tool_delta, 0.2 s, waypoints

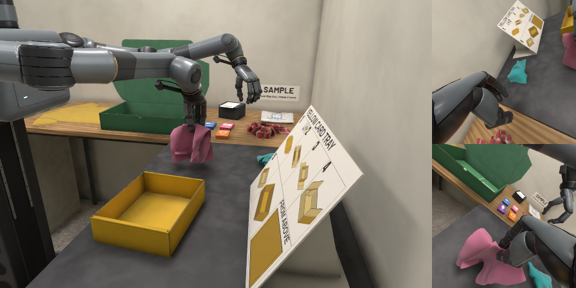R -77 298 954, 0 100 0, 20 0 98, 1, tips 17 32 124, 24 49 124, 6 50 125, -13 48 121. L 121 249 1172, 0 100 -1, -63 1 77, 31, tips 16 -23 123, 26 -71 124, 6 -71 125, -15 -71 121. Base. Camera 444, 0 35 93, 100 -1 0

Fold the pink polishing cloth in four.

R500476475501501501499t501517495i499495497m500494497r500500500 L500500499500500500501t500500500i500500500m500500500r500500500
